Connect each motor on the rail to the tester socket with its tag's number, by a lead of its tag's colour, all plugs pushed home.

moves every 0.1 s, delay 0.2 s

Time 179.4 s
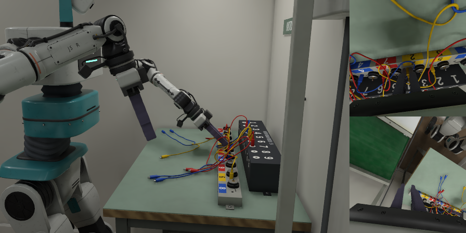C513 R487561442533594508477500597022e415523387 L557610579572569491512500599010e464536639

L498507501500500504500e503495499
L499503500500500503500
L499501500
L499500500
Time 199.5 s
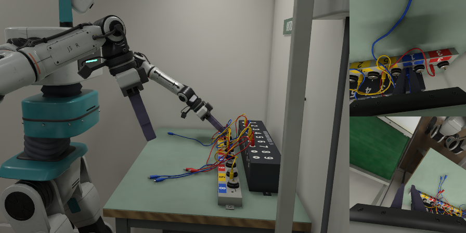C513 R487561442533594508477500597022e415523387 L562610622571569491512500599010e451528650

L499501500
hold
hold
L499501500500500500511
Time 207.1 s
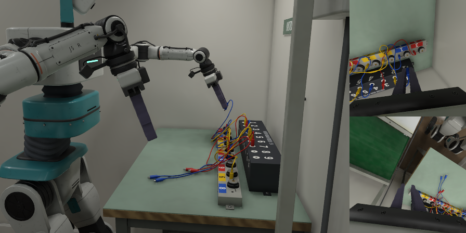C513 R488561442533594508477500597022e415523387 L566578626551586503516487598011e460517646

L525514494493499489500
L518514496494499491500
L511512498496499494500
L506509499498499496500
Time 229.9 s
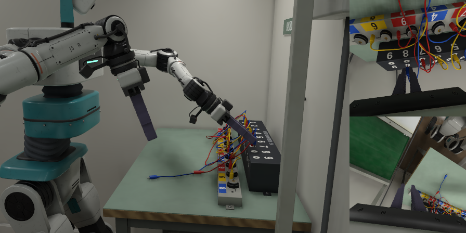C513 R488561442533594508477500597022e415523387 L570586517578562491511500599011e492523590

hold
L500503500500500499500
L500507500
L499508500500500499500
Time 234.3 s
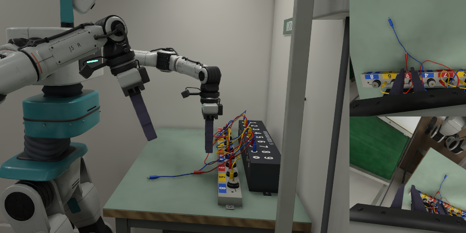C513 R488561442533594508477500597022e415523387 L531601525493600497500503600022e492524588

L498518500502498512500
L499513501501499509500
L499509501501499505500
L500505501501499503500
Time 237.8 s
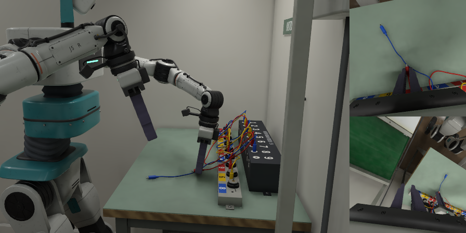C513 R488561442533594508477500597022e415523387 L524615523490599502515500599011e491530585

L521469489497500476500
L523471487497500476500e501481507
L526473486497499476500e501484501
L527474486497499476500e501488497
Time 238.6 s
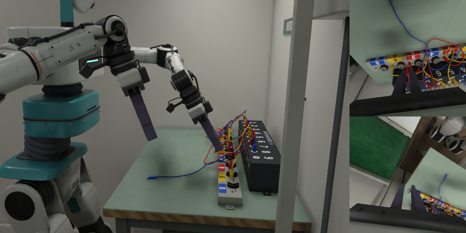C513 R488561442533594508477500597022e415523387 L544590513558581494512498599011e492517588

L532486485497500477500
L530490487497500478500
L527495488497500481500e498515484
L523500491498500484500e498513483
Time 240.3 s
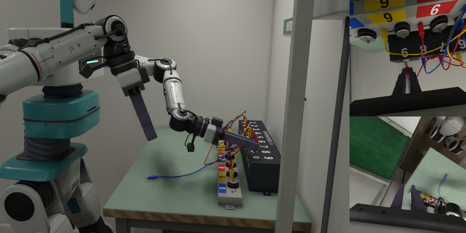C513 R488561442533594508477500597022e415523387 L570586502595528489512500599011e490532574

L500507500500500499500
L500508501
L499509501
L498511501500500499500
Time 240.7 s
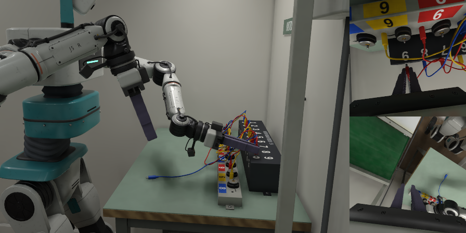C513 R488561442533594508477500597022e415523387 L570589502596527489512500599011e490535573

L497516501500500498500
L495520501500500498500e495512493
L495524502500500500500
L496526502501500506500
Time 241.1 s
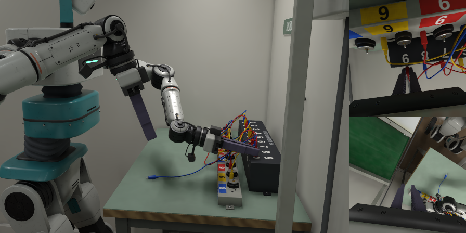C513 R487560442533594508477500597022e415523387 L570590502598518489512500599011e488538571

L497527502502500512500
L497526502502500516500
L497522502502500517500
L497522502502500514500
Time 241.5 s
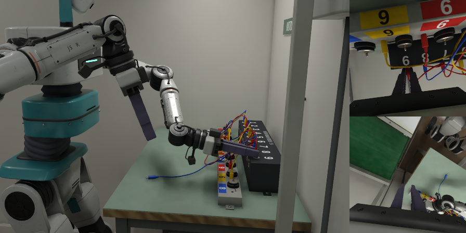C513 R487561442533594508477500597022e415523387 L570591502597522489511500599011e488539571

L497520501
L498513501501500505500
L499506500500500501500
L499502500500500499500e500499499
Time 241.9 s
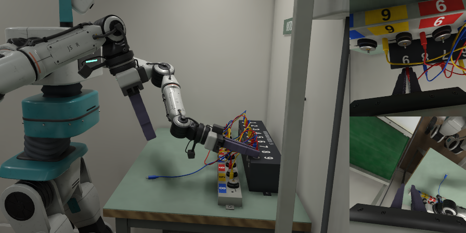C513 R487560442533594508477500597022e415523387 L570592502595530489511500599011e489536573

L499500500500500497500e500498497
Le499501499
hold
hold
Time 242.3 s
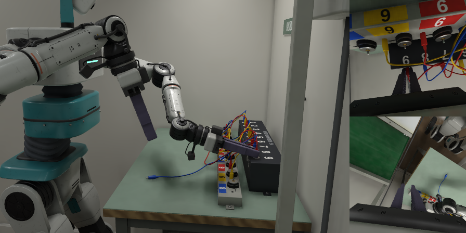C513 R488561442533594508477500597022e415523387 L570592502596527489511500599011e489536572

hold
L500500500500500500511
hold
hold
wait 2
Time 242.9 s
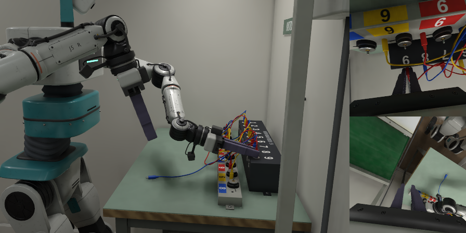C513 R488561442533594508477500597022e415523387 L570592502596527489511500599011e489536572

hold
L499499500
L494497501
L488494502500500501500
L476490504499501504500e505488514
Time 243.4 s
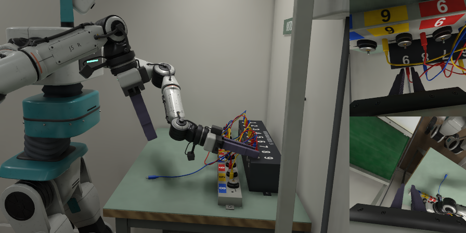C513 R488561442533594508477500597022e415523387 L569591502596527489511500599022e489536573

L467488506498501509500e506483522
L465490507496502516500e506479527
L466494507495502523500e505475529
L467497507495502527500
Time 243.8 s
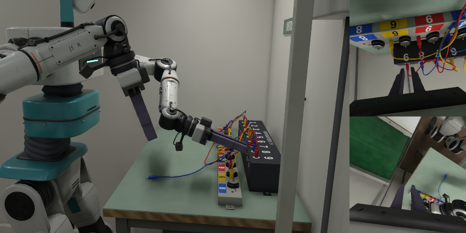C513 R488561442533594508477499597022e415523387 L556587504591540486513505599022e491529582

L467499506495502528500
L468502506495501527500
L468504506496501527500e498487520
L469505507496501528500e498488515
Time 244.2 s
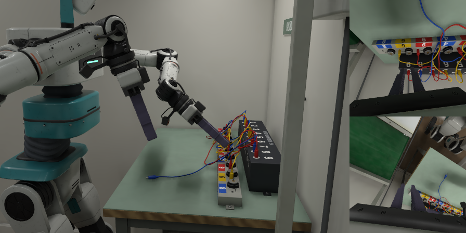C513 R488561442533594508477499597022e415523387 L543586507571567480512517598022e492522591

L469506507497500528500e498494512
L469508507498499528500
L469510507499499528500
L470511507499499528500
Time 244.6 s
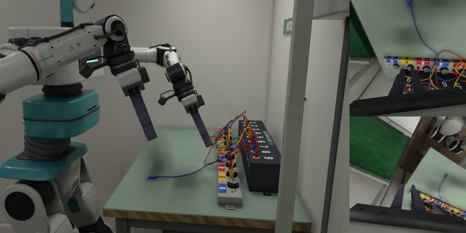C513 R488561442533594508477500597022e415523387 L527589510533591475502525597022e491518600

L470512507500499528500
L470513507501499528500
L470515506502499528500
L472516506503499527500
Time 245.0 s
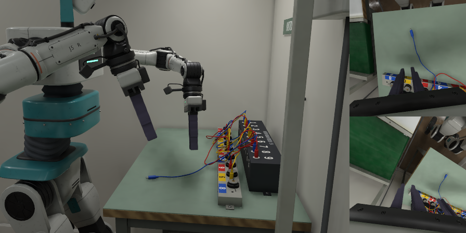C513 R488561442533594508477500597022e415523387 L516593513498597475491525596022e490522600

L473517506504499526500
L476517505504499524500
L480516503504500521500
L484515503504500518500
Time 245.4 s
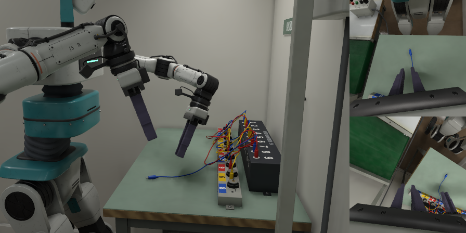C513 R488561442533594508477500597022e415523387 L504600515460589479481515597022e490530593

L488515502504500515500
L492513501503500512500
L494510501503500509500
L496507500502500506500
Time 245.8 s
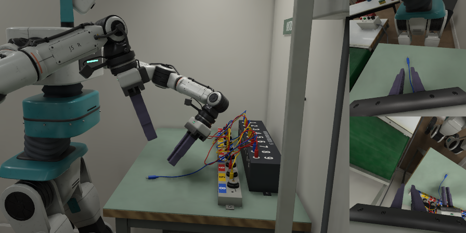C513 R488561442533594508477500597022e415523387 L497607516437576483479504598022e489538582

L498504500501500503500
hold
hold
hold
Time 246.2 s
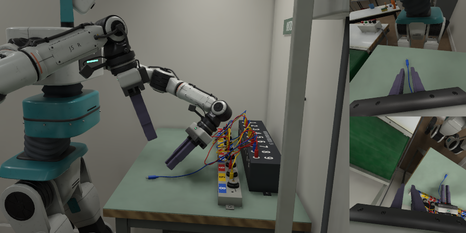C513 R488561442533594508477500597022e415523387 L495609516431571485478500598022e488541574

L501500500500500500500
L500501500
L496501499
L491502498
L485504496e500501512
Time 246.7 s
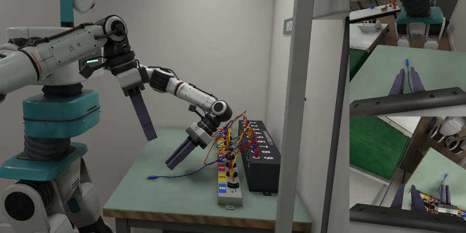C513 R488561442533594508477500597022e415523387 L495610516431571485478500598022e488541575

L479507495500499500500e500503515
L478509496
L480512496
L485513496
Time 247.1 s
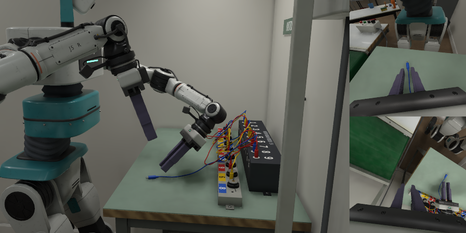C513 R488561442533594508477500597022e415523387 L488612514431571484478500598022e487543580

L490512498
L494509499500499500500
L498506500
hold
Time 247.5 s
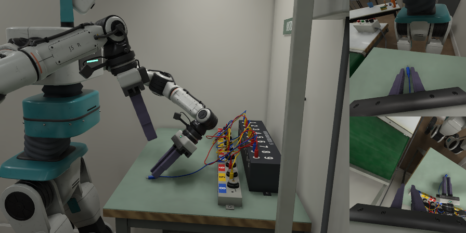C513 R488561442533594508477500597022e415523387 L482617513431571484478500597022e486546582

hold
L500501500500500500478
hold
hold
hold
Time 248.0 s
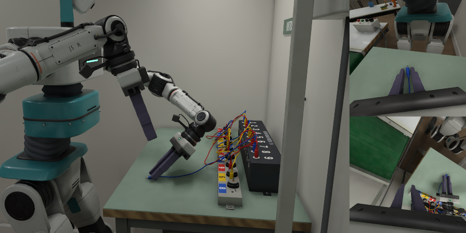C513 R488561442533594508477500597022e415523387 L482618513431571484477500597022e486547582

L500500500
L501496499500500498500
L503489498499501496500
L510481493496502490500
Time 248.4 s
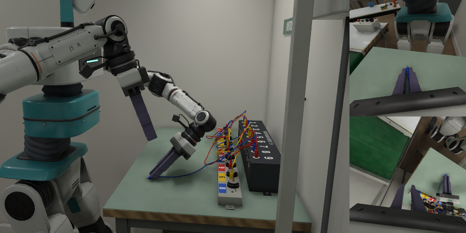C513 R488561442533594508477500597022e415523387 L482618513431571484477500597011e486547582

L518476488493502483500
L526476483492503478500e509473513
L532478479492504475500
L536481476492505473500
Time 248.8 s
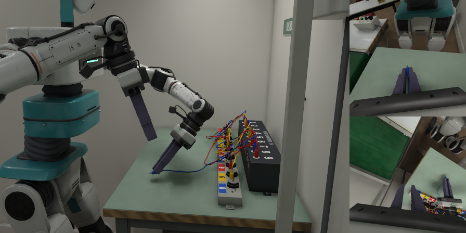C513 R488561442533594508477500597022e415523387 L488609509446582480481511597011e489537588

L538483475493506472500
L539487475495506472500
L539490474497506472500
L540492474498506472500
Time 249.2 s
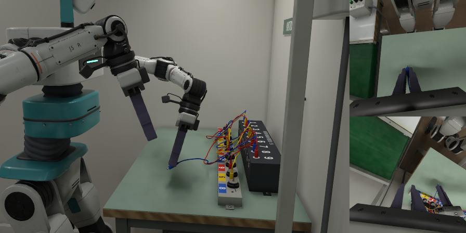C513 R488561442533594508477500597022e415523387 L504601499482595474497526596010e491528586

L541493474499506472500e502484480
L540496475500506472500
L540499476501505472500
L537503478502504474500
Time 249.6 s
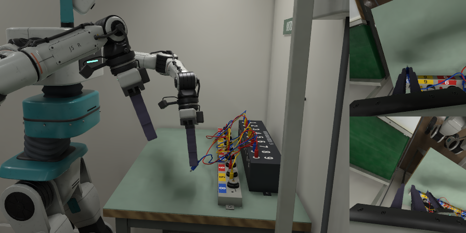C513 R488561442533594508477500597022e415523387 L519598489515595472515526595010e492523580

L533505481503504477500
L528507484503503481500
L523509488503502484500
L518510492503501487500e494507482
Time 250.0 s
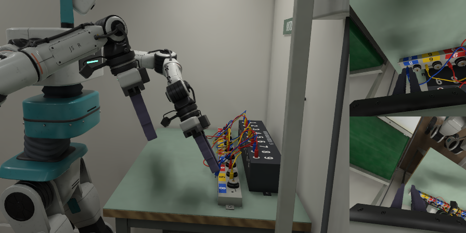C513 R488561442533594508477500597022e415523387 L536599479548583473531513594010e491523569

L513509494503501490500
L508508497502501493500
L504506499501500496500
L502502500500500498500
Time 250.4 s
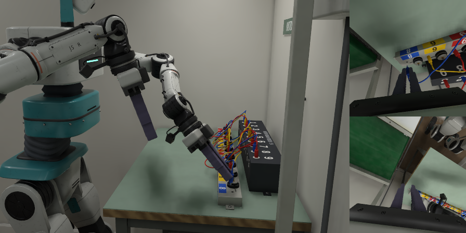C513 R488561442533594508477500597022e415523387 L544603474564573475535501594010e488527560

hold
hold
hold
L500503500
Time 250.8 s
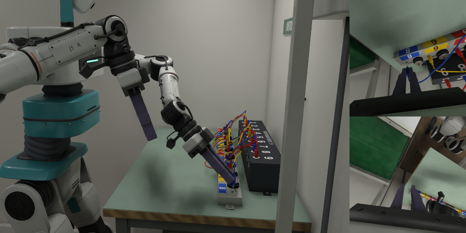C513 R488561442533594508477500597022e415523387 L545603474566571475535500594010e488528560

L500506500
L499507500
L500507500
L500508500
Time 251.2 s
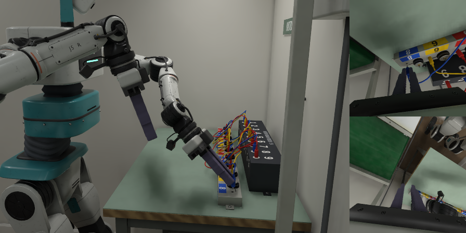C513 R488561442533594508477500597022e415523387 L545606474566571475535500594010e488529559

L499509501
L498511501501500501500
L498516502
L498520502501500503500
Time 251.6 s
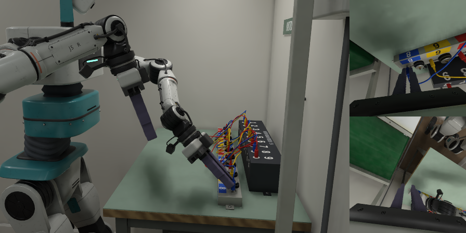C513 R488560442533594508477500597022e415523387 L545607474567570475535500594010e487531559

L497524503
L496523503e497507497
L497520503
L498514502
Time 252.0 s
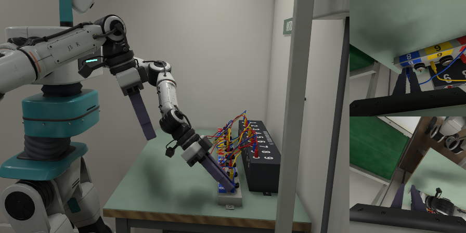C513 R487560442534594508477500597022e415523387 L545609474568568474535500594010e486533559

L499507501502500504500
L500504501
L500501500
hold
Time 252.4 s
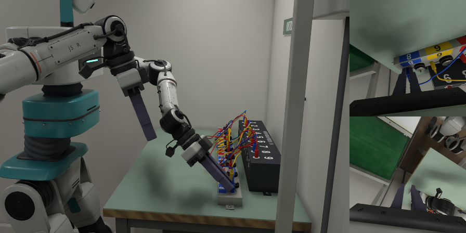C513 R488561442533594508477500597022e415523387 L545609474567570475536500593010e487532559

hold
L500501500500500500516
hold
hold
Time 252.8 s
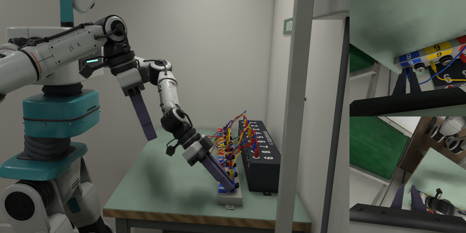C513 R488561442533594508477500597022e415523387 L545609474566571475535500594010e487532558

hold
hold
hold
L498497501
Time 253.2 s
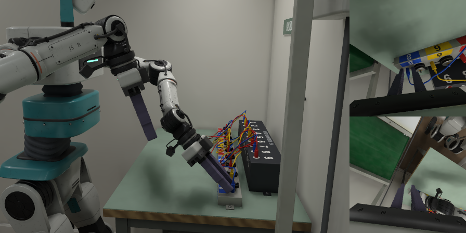C513 R488561442533594508477500597022e415523387 L545610474566571475535500594026e487532558

L495493503
L488485507
L481477512500500501500e509480516
L475470518501501502500e510473522
L471465525502502503500e509471527
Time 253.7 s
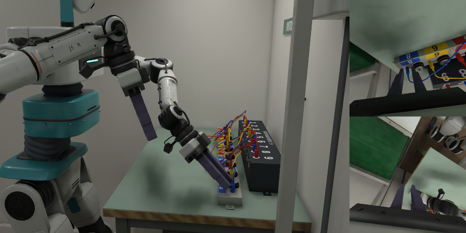C513 R488561442533594508477500597022e415523387 L541605476566571475536500593026e489527563

Re500498500 L471464531503503505500e507469534
Re501503500 L473466536503503505500e505470537
L476469540504503505500e502473542
L479470543504503505500e498471543
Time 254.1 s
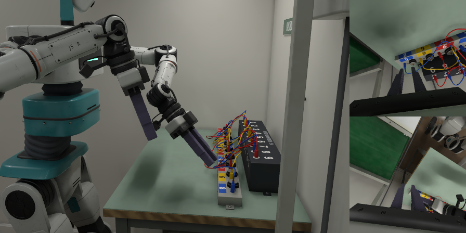C513 R488561442533594508477500597022e415523387 L528590488562575474539499592026e492514578

L481473546503504506500
L483475549503504506500
L486478552503503505500
L488480553503503505500e479483554
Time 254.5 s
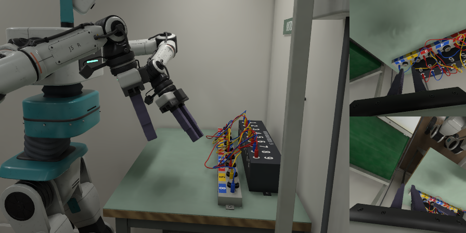C513 R488561442533594509477499597022e415523387 L520578504555579474544499590026e491505594

L490482554503504506500
L492484554503504506500
L494486555503504505500
L496487556503504505500
